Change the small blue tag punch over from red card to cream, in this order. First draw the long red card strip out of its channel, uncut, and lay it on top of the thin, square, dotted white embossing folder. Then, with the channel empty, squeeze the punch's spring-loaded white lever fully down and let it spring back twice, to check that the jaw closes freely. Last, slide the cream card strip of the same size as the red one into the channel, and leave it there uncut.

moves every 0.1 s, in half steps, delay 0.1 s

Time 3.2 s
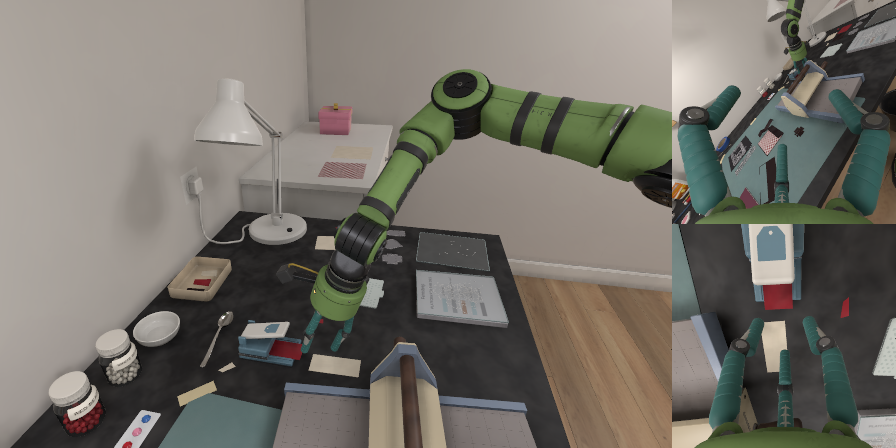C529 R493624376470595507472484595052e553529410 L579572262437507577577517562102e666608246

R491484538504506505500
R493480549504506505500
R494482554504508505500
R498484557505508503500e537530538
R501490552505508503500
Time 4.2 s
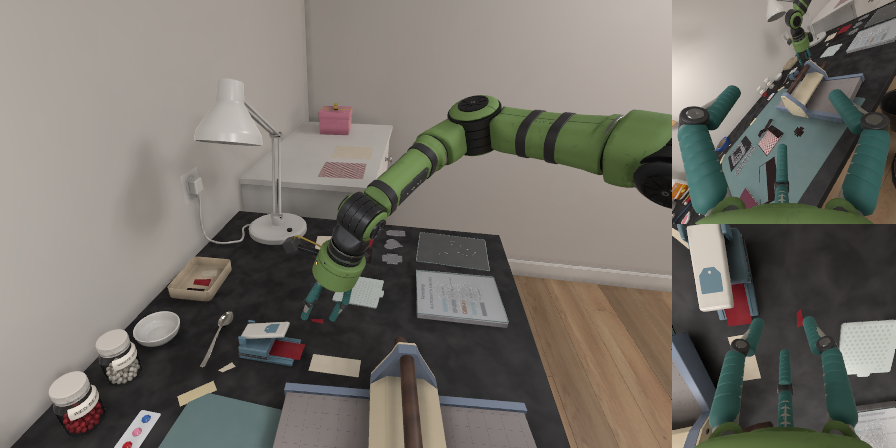C529 R492620392467593513481480596052e565542422 L579572263437507577577516562102e666608246

R506522456496494495500e506582487
R501516445495492497500e499572480
R500512440495492497500e495566475
R497508440497492498500e490556472
R497504444497492498500e490548472
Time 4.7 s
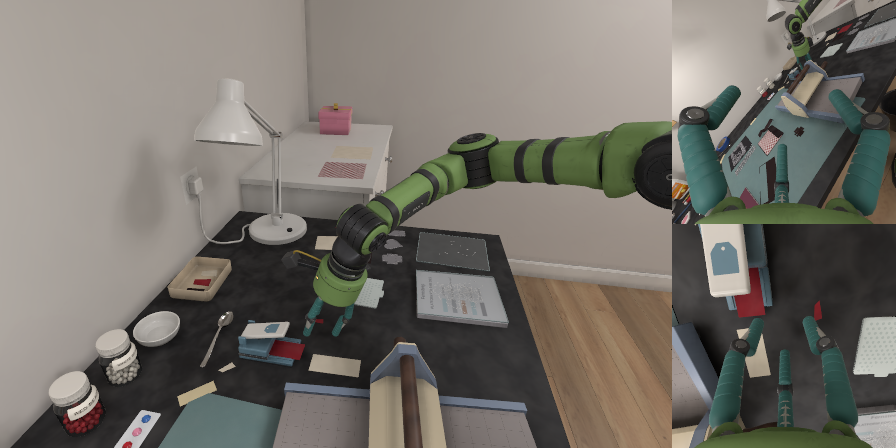C529 R493624383470595509476483596052e566560418 L579572262437507577577517562102e666608246

R495500453498492499500
R496500466
R499500480
R500500490499498502500
hold
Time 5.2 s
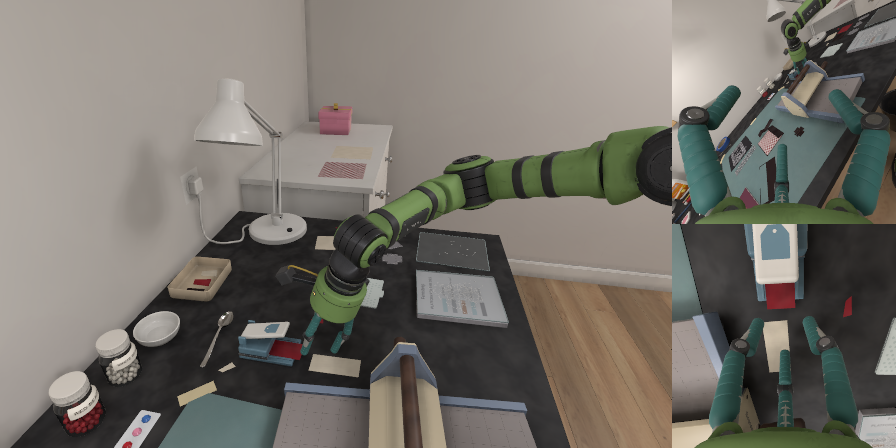C529 R493625375470595507472484595052e564565415 L579572262437507577577517562102e666608246

R500500500
hold
hold
R493512503497500486500
R488524504495498472500
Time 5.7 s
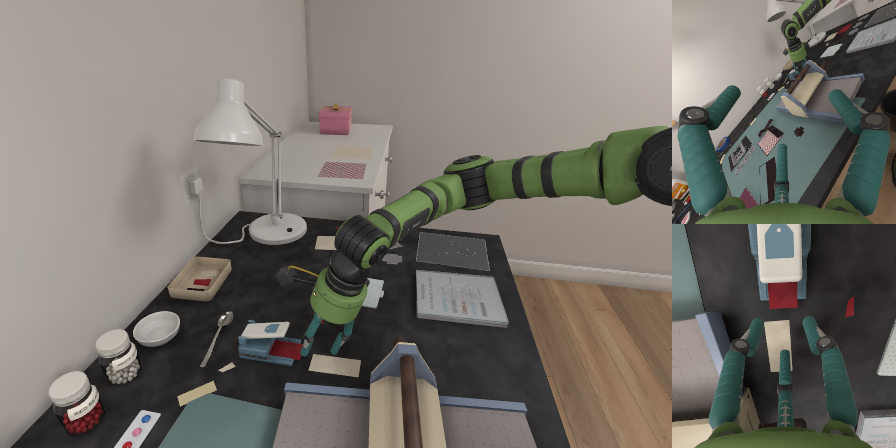C529 R493625375469595507472484595052e564565415 L579572262437507577577517562102e666608246

R483532503491498460500
R482532502491498460500
R482526502493500468500
R484518502496500478500
R487510501
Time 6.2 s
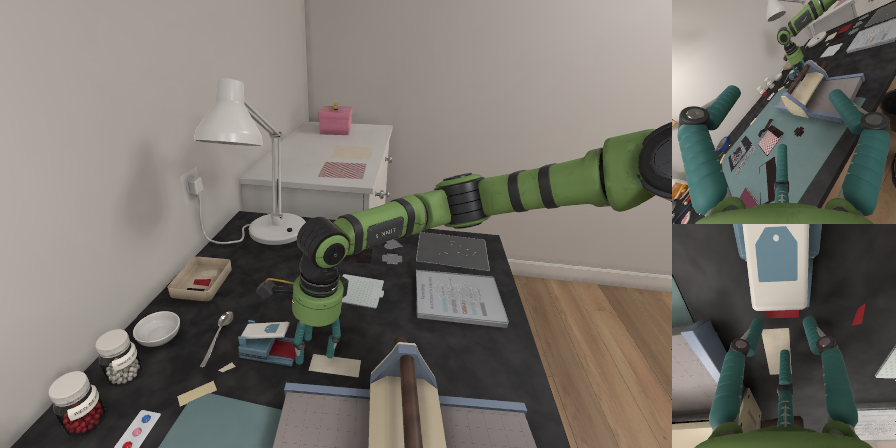C529 R489630375494600501469497595052e556571402 L579572262437507577577517562102e666608246

hold
hold
hold
R497500501500500500488
hold
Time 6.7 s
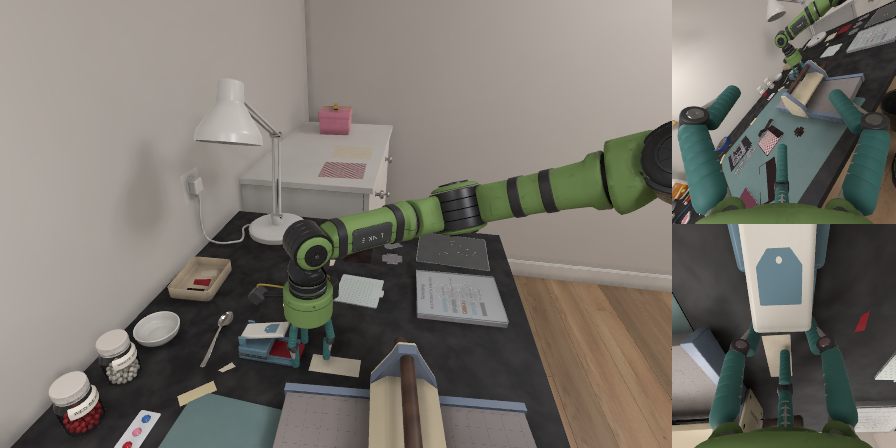C529 R488631376497600501469499595049e555571400 L579572262437507577577517562102e666608246

hold
hold
hold
R500502500500500500493
R500502500500500500504
hold
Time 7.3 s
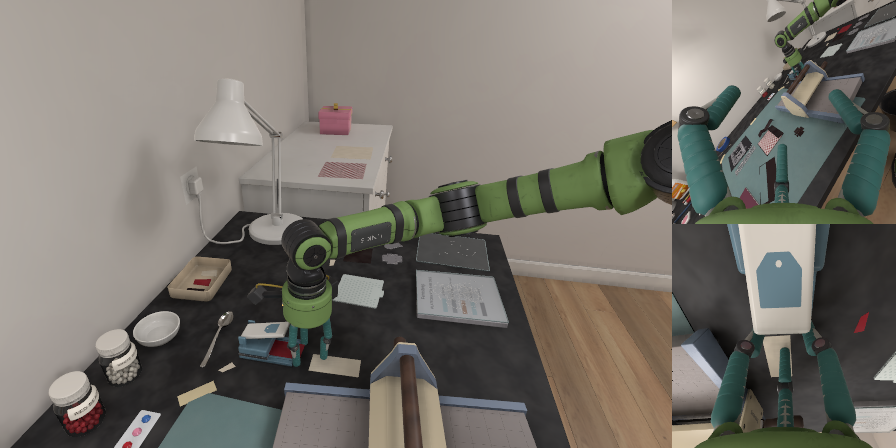C529 R488631376497600500469499595045e555571400 L579572262437507577577517562102e666608246

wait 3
R511500498
R522498496500500500500
R543494493502500504500
R557488491502500508500
R564472488503500517500
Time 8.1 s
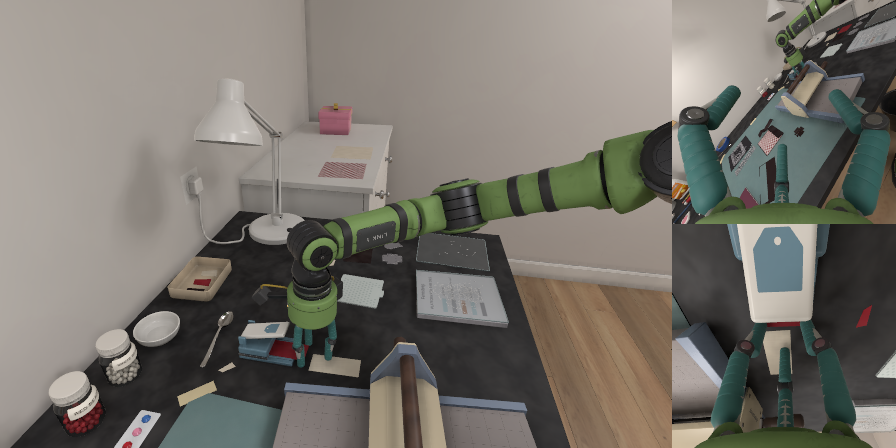C529 R492631375496600501469498595045e558570406 L579572262437507577577516562102e666608246

R558454489503500524500
R542432492505500532500e536432571
R528422498507500536500e530420562
R518430512506500531500e529434549
R517448528505500521500e538466540
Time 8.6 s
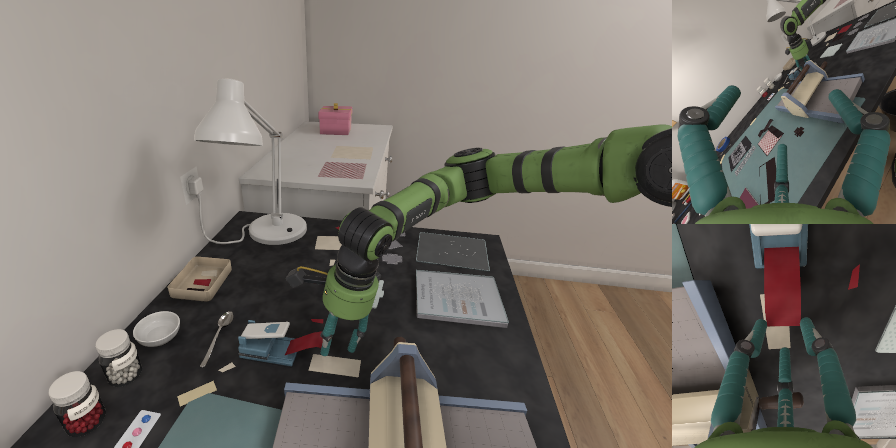C529 R502620373475597505470488595045e566557420 L579572262437507577577517562102e666608246

R518468548502502511500
R526480576503504509500
R533488597503504509500
R539492616504506512500
R540498622504506512500
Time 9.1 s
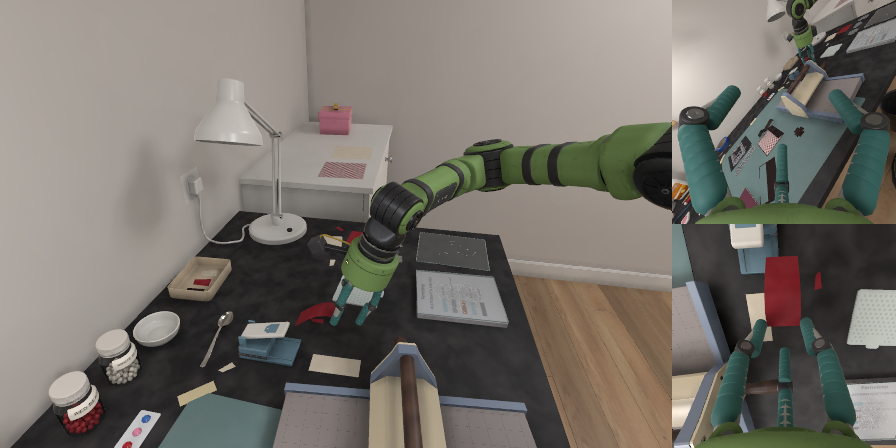C529 R507613386466594507473483595045e583565427 L579572262437507577577516562102e666608246

R540504622505506513500
R540508619507506512500
R541512617507506512500
R540516612505504511500
R533522593503504509500
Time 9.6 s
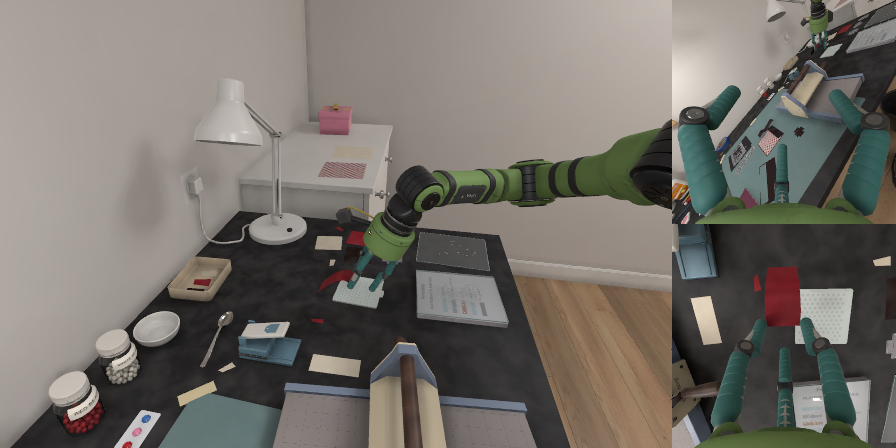C529 R515614411458590511478479595045e606573429 L579572262437507577577517562102e666608246

R524522567
R513518538
Re512512493
hold
hold
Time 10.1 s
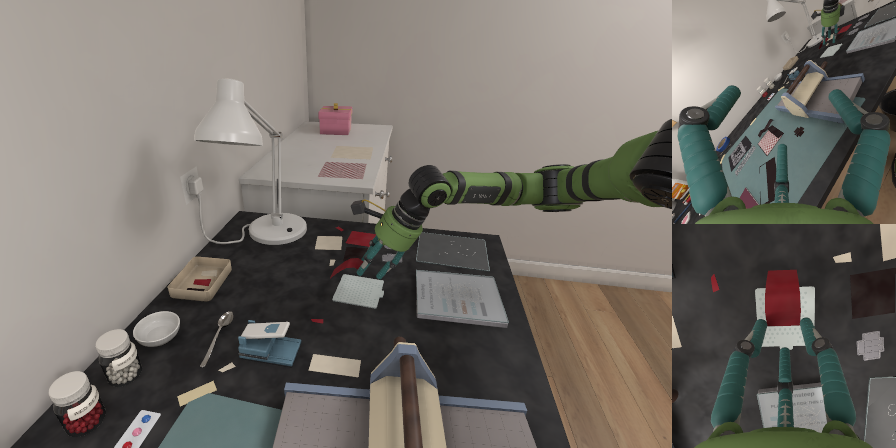C529 R519618422455589512480477595045e613575427 L579572262437507577577517562102e666608246

hold
hold
hold
hold
R498500499
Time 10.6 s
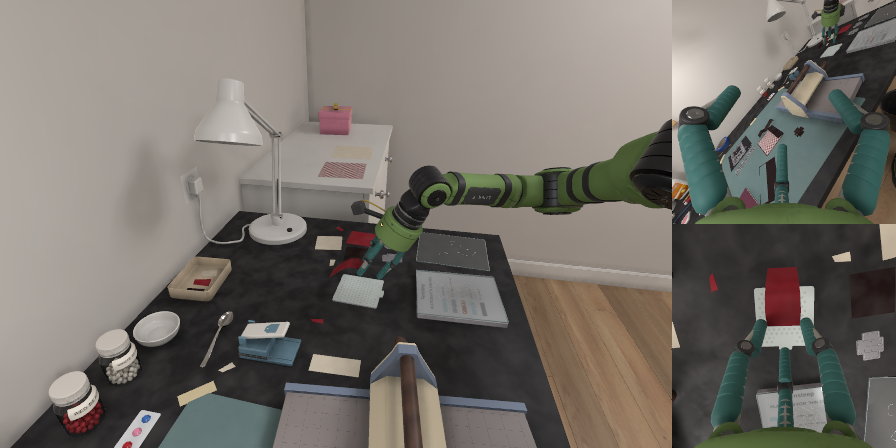C529 R519618422455589512480477595045e613575427 L579572263437507577577517562102e666608246

hold
hold
hold
R511520498496500488500
R523540494492500476500
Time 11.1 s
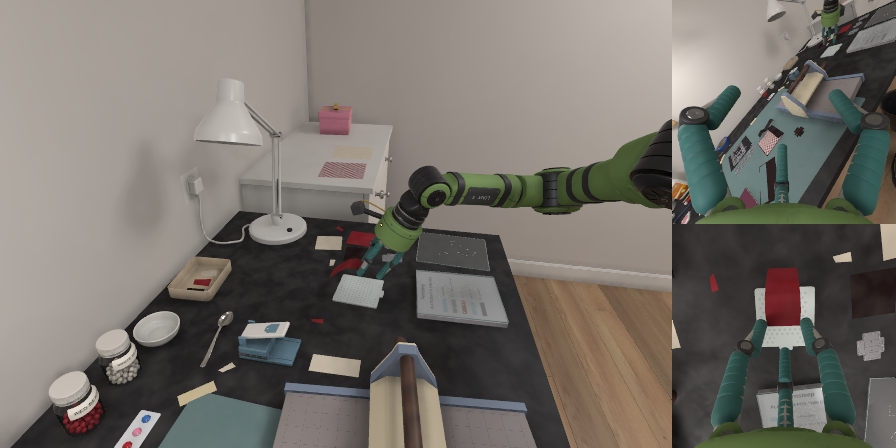C529 R519618422456589512480477595045e613575427 L579572262437507577577517562102e666608246

R534558492489500463500
R537562492489500459500
R534554492489500459500
R529542493490500462500
R519526496492500473500
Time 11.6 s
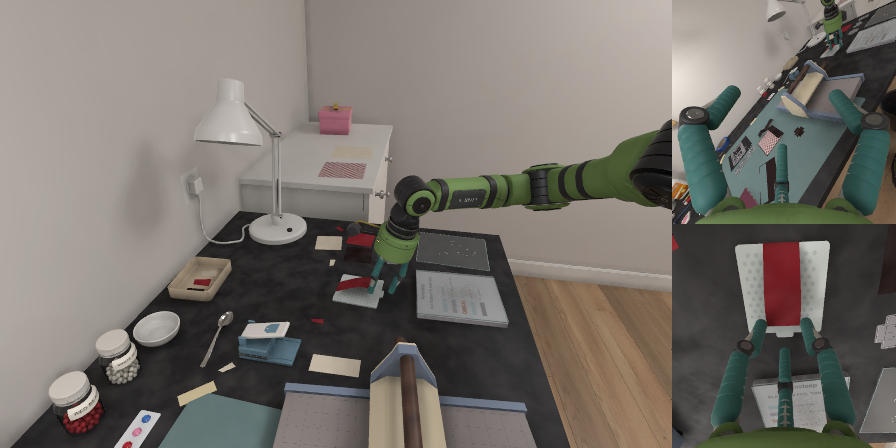C529 R526630420482598505476491597045e606573428 L579572262437507577577517562102e666608246

R509512497496500485511
hold
hold
hold
hold
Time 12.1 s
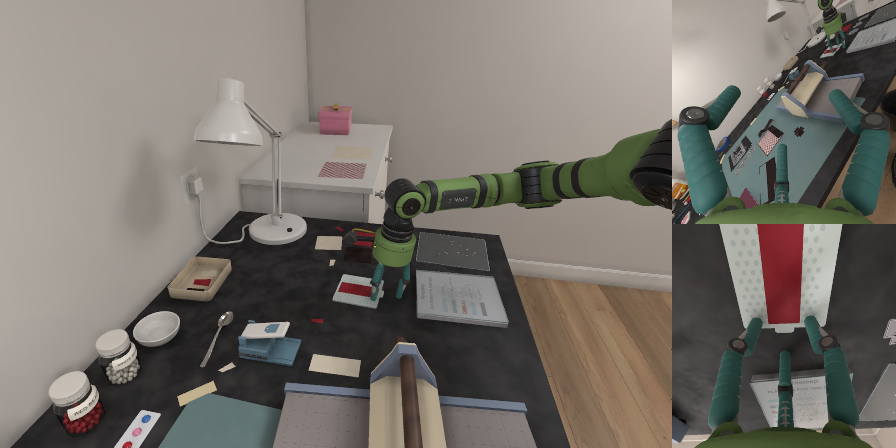C529 R528631420489599503475494597056e603572429 L579572262437507577577517562102e666608246

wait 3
R502500501
hold
hold
R506482499
R508462496
R496432488503500507500
R479414478504498512460
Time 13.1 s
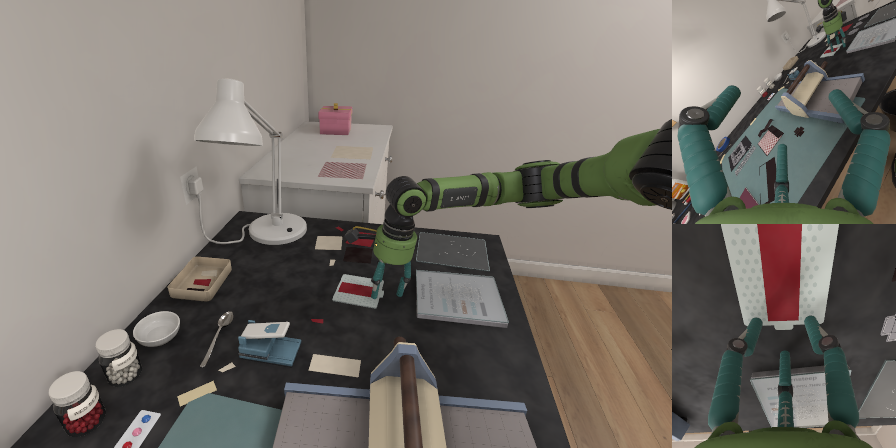C529 R528628420488599503475494597056e604571429 L579572263437507577577517562102e666608246

R450410459505496518460
R436420444504496519460
R448448452503498514463
R470474473
R491494492501500503500
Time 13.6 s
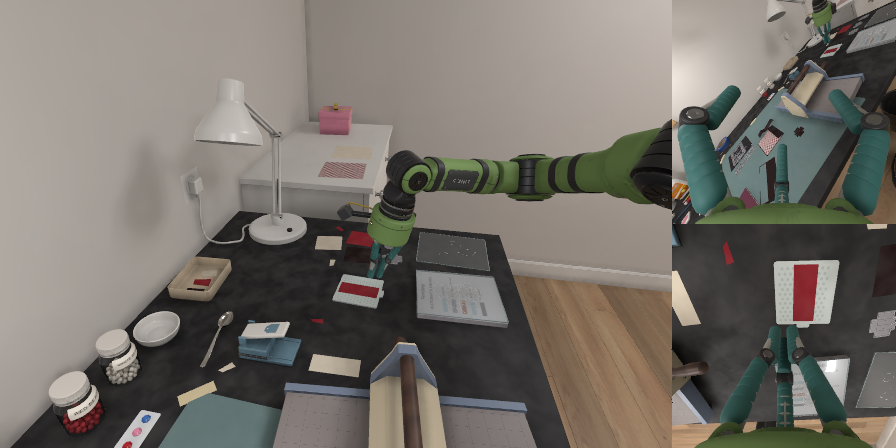C529 R519612411477597506475488596002e598568430 L579572262437507577577516562102e666608246

hold
hold
R500500500
hold
hold
hold
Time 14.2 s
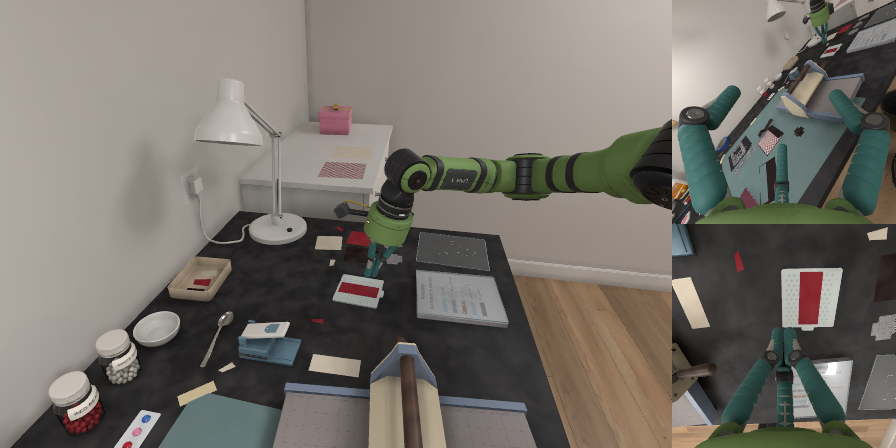C529 R519612411476597506475488596002e597568430 L579572263437507577577517562102e666608246

hold
R498502496
R491506489
R479510474499498502500e480510491
R466514457497498505500e467514485
R456516441495496507500e456518480
R445516428497496508500e448516477
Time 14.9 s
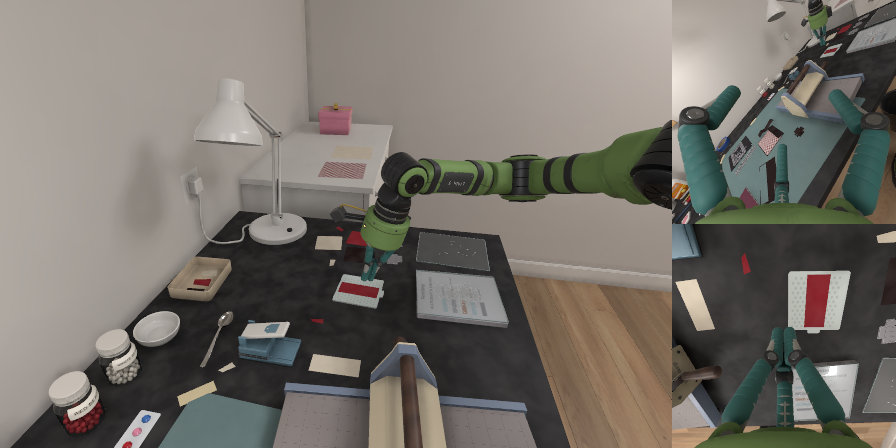C529 R516613407476597505474489596002e595569429 L579572263437507577577517562102e666608246

R439512419498496511500e439512473
R431508417499496512500e434508469
R429500416500496514500e432502468
R428494422502496516500e432496468
R429486427505496518500e435488470
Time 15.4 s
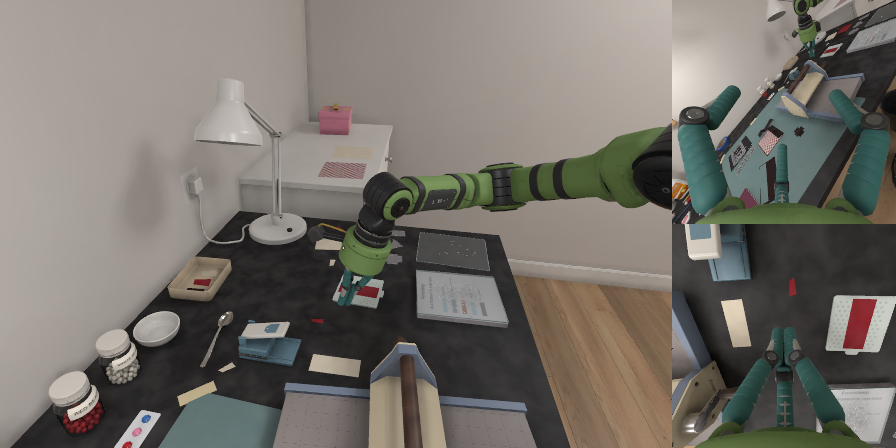C529 R502615390468595503472487595002e579571422 L579572262437507577577517562102e666608246

R431480438506498519500e439482473
R436476449506498519500e446478476
R443476463506500519500e456478480
R450476473506500516500e464478485
R461478483505500513500e473480489
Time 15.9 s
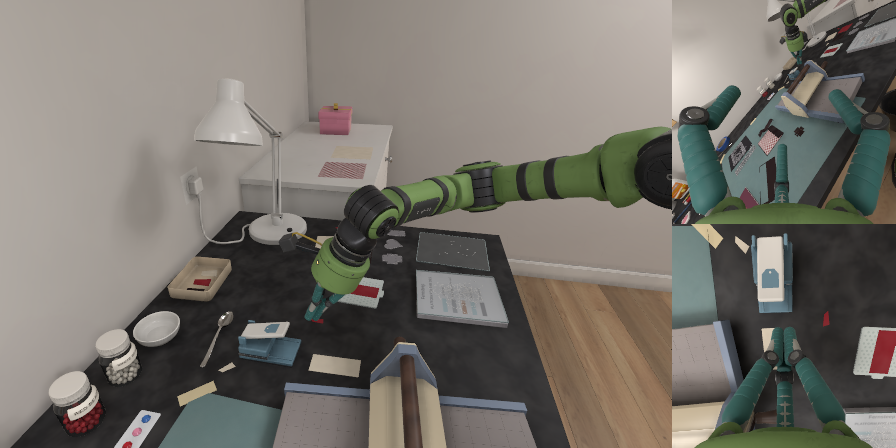C529 R488611378456590507473479594002e567567416 L579572262437507577577517562102e666608246

R471482490505500511500e480484494
R482488495e488488497
hold
hold
R500500500
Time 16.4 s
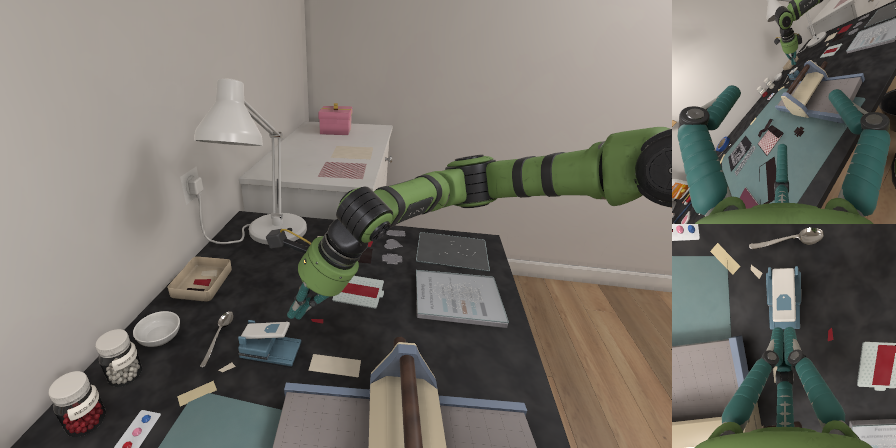C529 R483608377451587510475475593002e564564416 L579572262437507577577517562102e666608246

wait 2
R475508505499502502500
R453516509
R442530511
R450540509
R472548505502500501500
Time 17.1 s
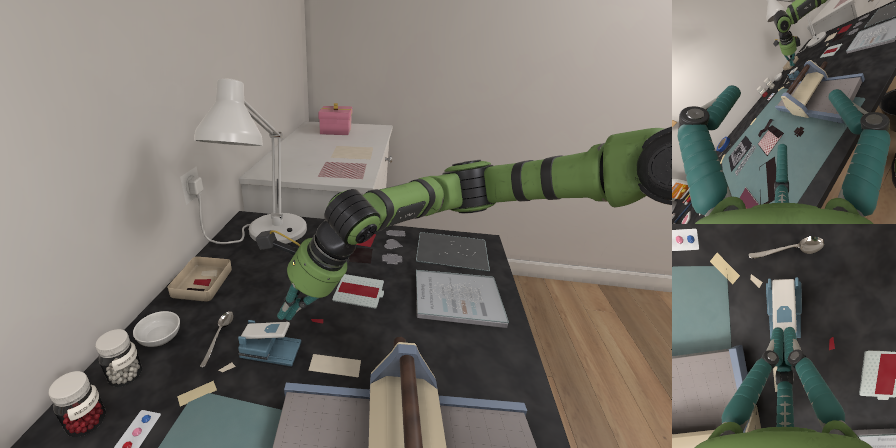C529 R476611378451587510475476594002e562568411 L579572262437507577577517562102e666608246

R489550502
R497548501
R502546501
R500542500
R500538500
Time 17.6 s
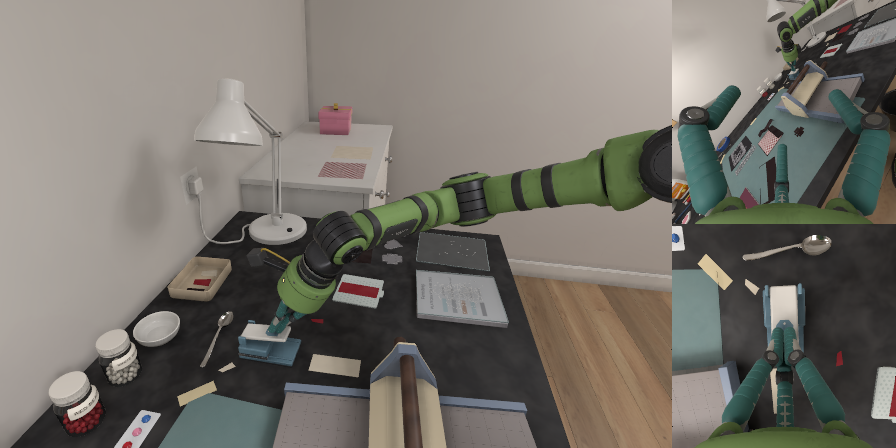C529 R474620378450586510476475594002e562572409 L579572262437507577577517562102e666608246

hold
hold
hold
hold
R499498502
R499476502
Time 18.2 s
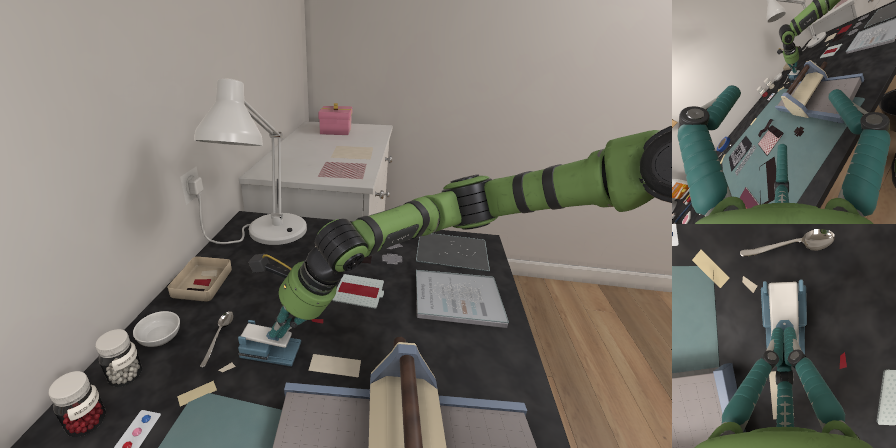C529 R474622378450586511476474594002e562572409 L580572262437507577577517562102e666608246

R497458501
R497452501
R500466500
R502484501
R500510500
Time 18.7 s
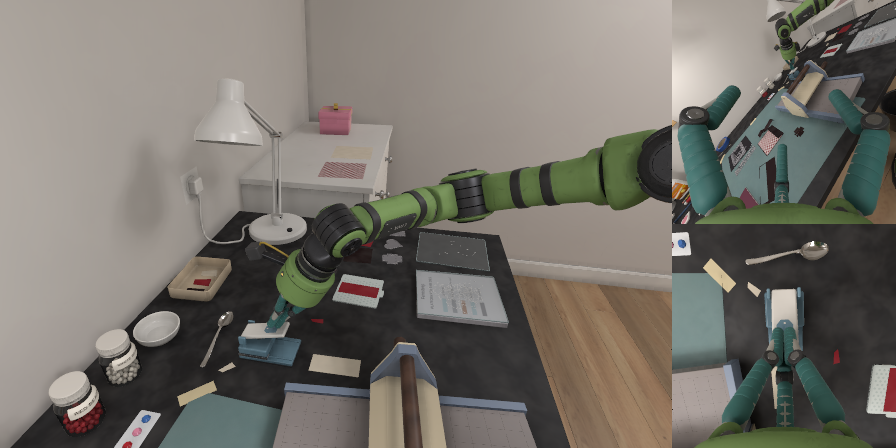C529 R474614378451586511476475594002e561569410 L579572263437507577577517562102e665608246

R500536500
R501550498
R502548501
R502542501
R502538501
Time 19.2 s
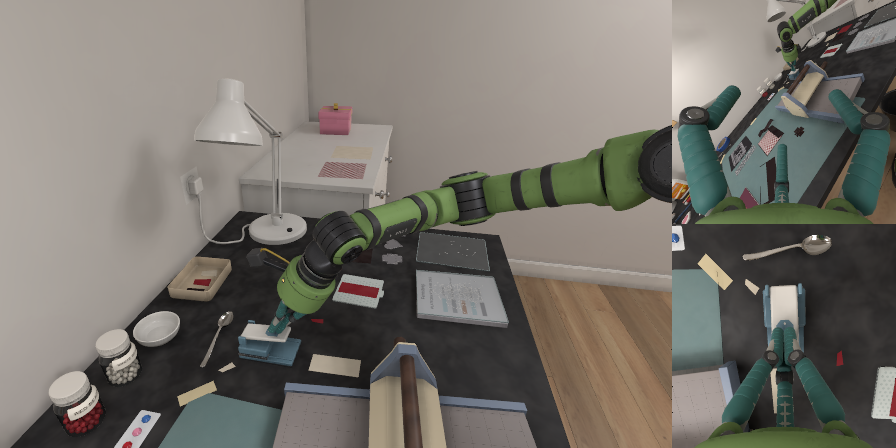C529 R474620378450586510476475594002e562571409 L579572262437507577577517562102e666608246

hold
hold
hold
hold
R499498502
R502474501
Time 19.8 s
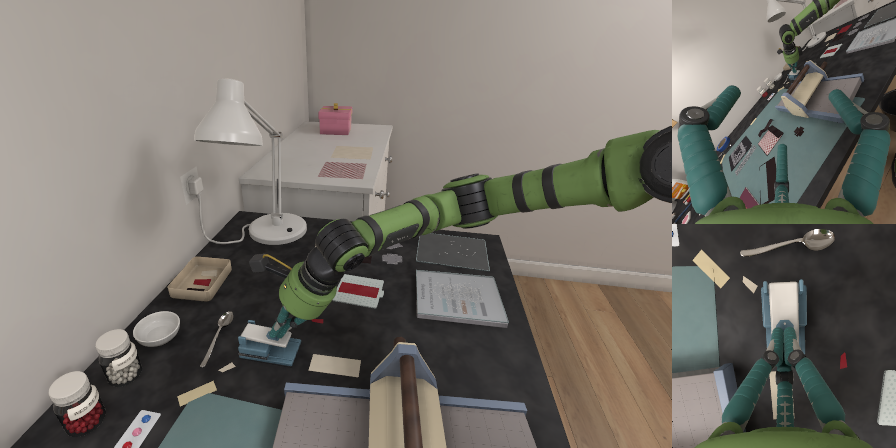C529 R474622378450586510476475594002e562572409 L580572262437507577577517562102e666608246

R504448501
R514434497e499474516
R534444492499500497500e507476522
R555456487499498494540
R581478478498496492540
